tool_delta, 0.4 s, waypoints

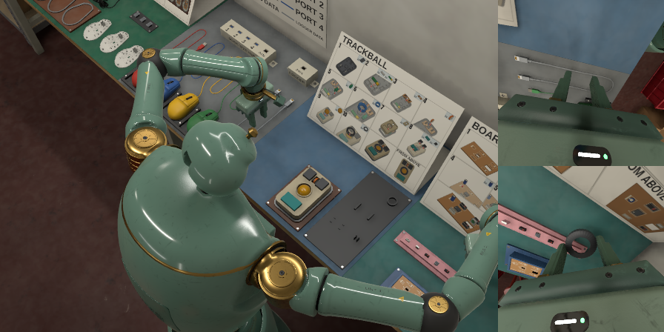R 454 1472 601, 2 100 -1, 100 -2 -7, 56. L -108 1435 1067, 0 100 0, -71 0 -70, 36. Base. Camera 1551, -8 84 53, 100 9 0

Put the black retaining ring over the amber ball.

R568364497502500504490 L500500500500500500500 B500500500
